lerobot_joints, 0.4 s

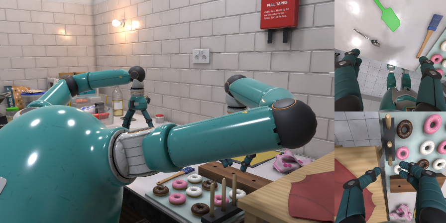R joints 118 110 -69 126 113 -95 -29, 390 -346 922, 1 1 -100, 28 96 1, 40, tips 0 -29 145, 12 28 147, -12 28 147. L joints 131 64 -76 100 -72 97 -24, 509 134 940, 0 0 -100, 0 -100 0, 126, tips 0 75 145, 12 -74 147, -12 -74 147. Torso joints 326. Base. Camera -410 -654 1246, 81 56 -19, 57 -82 -2
{"right_j1.pos": 118.5, "right_j2.pos": 109.9, "right_j3.pos": -68.9, "right_j4.pos": 125.6, "right_j5.pos": 112.5, "right_j6.pos": -94.8, "right_j7.pos": -28.6, "right_grip.pos": 32, "right_thumb_x.pos": 0.0, "right_thumb_y.pos": -29.3, "right_thumb_z.pos": 145.1, "right_index_x.pos": 11.5, "right_index_y.pos": 27.7, "right_index_z.pos": 146.7, "right_middle_x.pos": -11.5, "right_middle_y.pos": 27.7, "right_middle_z.pos": 146.7, "left_j1.pos": 131.3, "left_j2.pos": 64.2, "left_j3.pos": -75.7, "left_j4.pos": 99.6, "left_j5.pos": -71.7, "left_j6.pos": 97.2, "left_j7.pos": -23.9, "left_grip.pos": 100, "left_thumb_x.pos": 0.0, "left_thumb_y.pos": 75.1, "left_thumb_z.pos": 145.4, "left_index_x.pos": 11.5, "left_index_y.pos": -74.0, "left_index_z.pos": 146.6, "left_middle_x.pos": -11.5, "left_middle_y.pos": -74.0, "left_middle_z.pos": 146.6, "t1.pos": 325.6, "forward.pos": 0.0, "left.pos": 0.0, "turn_left.pos": 0.0}

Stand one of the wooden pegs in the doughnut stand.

{"right_j1.pos": 116.8, "right_j2.pos": 110.4, "right_j3.pos": -69.8, "right_j4.pos": 126.8, "right_j5.pos": 111.1, "right_j6.pos": -92.4, "right_j7.pos": -28.8, "right_grip.pos": 24, "right_thumb_x.pos": 0.0, "right_thumb_y.pos": -24.5, "right_thumb_z.pos": 146.1, "right_index_x.pos": 11.5, "right_index_y.pos": 22.7, "right_index_z.pos": 146.7, "right_middle_x.pos": -11.5, "right_middle_y.pos": 22.7, "right_middle_z.pos": 146.7, "left_j1.pos": 131.3, "left_j2.pos": 64.2, "left_j3.pos": -75.7, "left_j4.pos": 99.6, "left_j5.pos": -71.7, "left_j6.pos": 97.2, "left_j7.pos": -23.9, "left_grip.pos": 100, "left_thumb_x.pos": 0.0, "left_thumb_y.pos": 75.1, "left_thumb_z.pos": 145.4, "left_index_x.pos": 11.5, "left_index_y.pos": -74.0, "left_index_z.pos": 146.6, "left_middle_x.pos": -11.5, "left_middle_y.pos": -74.0, "left_middle_z.pos": 146.6, "t1.pos": 325.6, "forward.pos": -0.2, "left.pos": -0.2, "turn_left.pos": 0.0}
